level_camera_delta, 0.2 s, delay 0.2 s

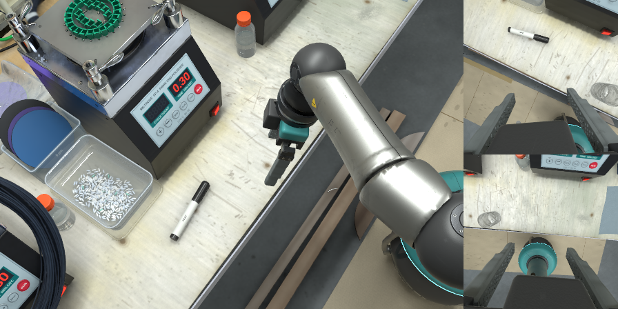R 167 609 702, 0 100 0, 60 0 80, 80. L 11 726 375, -25 97 -2, 10 5 99, 80. Camera 921, -7 88 46, 100 8 0

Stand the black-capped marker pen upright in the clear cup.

R500500500 L452548514504471515500
